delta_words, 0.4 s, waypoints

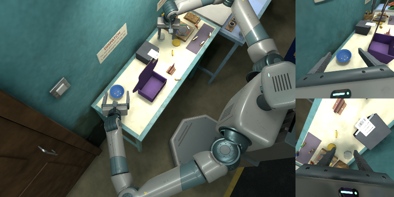R 139 1104 836, 2 99 11, -100 1 8, 76. L -158 1120 442, -3 52 85, 100 -1 4, 113. Base. Camera 2083, 2 94 35, 100 -2 0

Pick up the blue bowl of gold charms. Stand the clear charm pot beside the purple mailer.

R left 24 down 51 away 72 tipaway 3 L left 14 down 36 away 31 tipaway 7 ccw 1 tipleft 1 B500500500
